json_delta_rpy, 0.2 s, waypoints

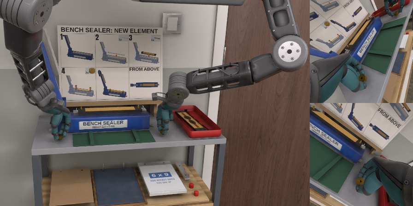R 155 -4 27, -1 0 -100, 100 0 -1, 21, tips 15 29 124, 24 64 125, 6 65 125, -10 40 60. L 157 372 26, 5 8 -100, -85 53 0, 21, tips 15 -29 124, 23 -65 125, 6 -66 125, -10 -40 60. Base. Camera -1015 331 504, 93 -23 -29, -23 -97 4

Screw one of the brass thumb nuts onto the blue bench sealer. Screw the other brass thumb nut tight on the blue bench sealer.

{"right": {"position": {"x": 23.6, "y": 42.5, "z": 76.1}, "grip": 0.07, "thumb": {"thumb_x": 0.0, "thumb_y": 11.0, "thumb_z": -2.0}, "index": {"index_x": -1.3, "index_y": -5.0, "index_z": -1.8}, "middle": {"middle_x": -0.1, "middle_y": -5.7, "middle_z": -1.9}, "ring": {"ring_x": 0.0, "ring_y": 0.5, "ring_z": -2.1}}, "left": {"position": {"x": 26.7, "y": -43.7, "z": 74.4}, "rotation": {"roll": 0.0, "pitch": 0.1, "yaw": 12.2}, "grip": 0.07, "thumb": {"thumb_x": 1.0, "thumb_y": -9.6, "thumb_z": -2.8}, "index": {"index_x": 0.0, "index_y": 4.0, "index_z": -1.0}, "middle": {"middle_x": 0.0, "middle_y": 5.3, "middle_z": -1.5}, "ring": {"ring_x": 0.0, "ring_y": -0.5, "ring_z": -2.2}}, "base": {"forward": 0.0, "left": 0.4, "turn_left": 0.0}}
